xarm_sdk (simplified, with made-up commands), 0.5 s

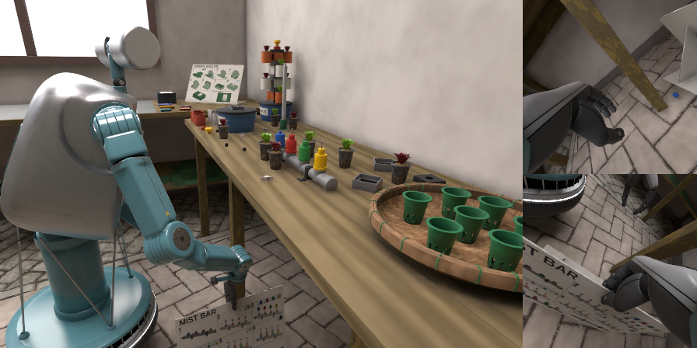R 453 -268 277, -5 -29 -96, 17 94 -29, 0, tips 12 39 124, 25 49 125, 6 52 125. L 412 43 281, 17 1 -98, -98 -2 -17, 33, tips 15 -23 124, 24 -71 126, 6 -71 126. Base. Camera 120 -1061 1078, 46 82 -34, 87 -49 1
right.set_servo_cartesian([452.9, -268.3, 277.2, -162.9, 0.3, 169.8])
right.set_gripper_position(0)
right.move_thumb(12.4, 39.1, 123.6)
right.move_index(25.2, 48.8, 124.6)
right.move_middle(6.4, 52.0, 125.0)
left.set_servo_cartesian([412.0, 42.9, 281.4, -170.0, 0.0, -88.6])
left.set_gripper_position(296)
left.move_thumb(15.5, -22.8, 123.8)
left.move_index(23.6, -71.1, 125.5)
left.move_middle(6.0, -71.5, 125.6)
base.move(0.0, 0.0, 0.0)

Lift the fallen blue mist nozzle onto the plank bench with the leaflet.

right.set_servo_cartesian([452.5, -271.7, 272.7, -162.8, 0.3, 169.8])
right.move_thumb(17.9, 70.1, 107.6)
right.move_index(20.4, 38.0, 119.0)
right.move_middle(5.0, 35.9, 115.0)
left.set_servo_cartesian([412.0, 42.9, 281.5, -170.0, 0.0, -88.5])
left.set_gripper_position(301)
left.move_thumb(15.6, -22.7, 123.9)
base.move(0.1, 0.0, 0.0)
